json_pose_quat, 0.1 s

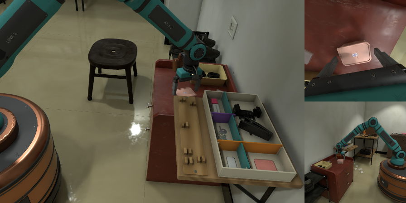R 877 312 517, -1 0 -100, -92 -40 1, 110. Base. Camera 691 -646 1209, 3 78 -63, 100 3 8
{"arm": {"position": [0.877, 0.312, 0.517], "rotation": [0.001, 0.838, -0.546, -0.003], "gripper": 0.110}, "base": [0.000, 0.000, 0.000]}

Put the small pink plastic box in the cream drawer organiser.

{"arm": {"position": [0.877, 0.312, 0.496]}}
